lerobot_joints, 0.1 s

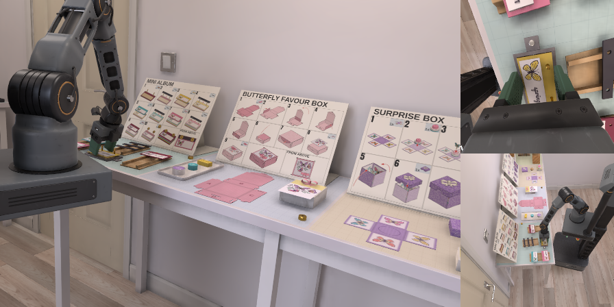R joints -41 34 120 51 26 67, 330 318 28, -11 36 -93, 96 30 0, 57. Torso joints 534. Camera -195 -920 356, 66 71 -23, 74 -66 9
{"j1.pos": -40.8, "j2.pos": 33.5, "j3.pos": 120.3, "j4.pos": 51.4, "j5.pos": 26.0, "j6.pos": 66.7, "grip.pos": 60, "t1.pos": 533.8}

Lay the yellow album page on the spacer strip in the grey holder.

{"j1.pos": -40.8, "j2.pos": 33.6, "j3.pos": 120.2, "j4.pos": 51.5, "j5.pos": 25.9, "j6.pos": 66.6, "grip.pos": 76, "t1.pos": 533.8}
